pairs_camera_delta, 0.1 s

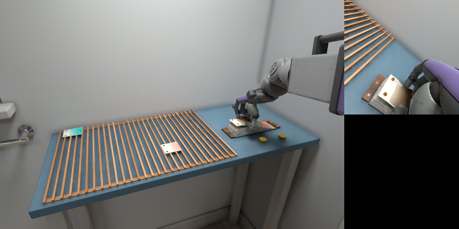R 241 30 723, -1 90 45, -32 -43 85, 18, tips 16 21 105, 17 74 105, 7 35 83, -8 31 74, -18 32 67. Base. Camera 396, -1 -89 -45

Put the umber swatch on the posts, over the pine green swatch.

position x=+0 y=+4 z=+1 rotation rx=+0.0 ry=+0.1 rz=-0.1 grip=-1 thumb thumb_x=+0 thumb_y=+1 thumb_z=+0 index index_x=+0 index_y=-1 index_z=+0 middle middle_x=+0 middle_y=+0 middle_z=+0 ring ring_x=+0 ring_y=+0 ring_z=-1 little little_x=+1 little_y=+0 little_z=+1 | base forward=+0 left=+0 turn_left=+0.0
